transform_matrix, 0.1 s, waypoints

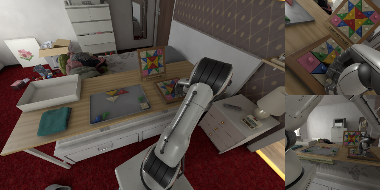R 427 -506 47, 6 1 -100, 100 1 6, 16, tips 21 47 176, 34 85 178, 9 85 178, -14 59 90, -31 56 80. Base. Camera 10 113 728, 60 -35 -72, -50 -86 0
matrix: -0.014 0.998 0.061 0.427 1.000 0.014 0.007 -0.506 0.006 0.061 -0.998 0.047; gripper: 0.016; thumb: 0.021 0.047 0.176; index: 0.034 0.085 0.178; middle: 0.009 0.085 0.178; ring: -0.014 0.059 0.090; little: -0.031 0.056 0.080
base: 0.000 0.000 0.000

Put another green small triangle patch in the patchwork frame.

matrix: -0.014 0.998 0.061 0.427 1.000 0.014 0.007 -0.506 0.006 0.062 -0.998 0.047; gripper: 0.017; thumb: 0.021 0.046 0.176; index: 0.034 0.086 0.178; middle: 0.009 0.087 0.178; ring: -0.014 0.059 0.092; little: -0.030 0.056 0.082
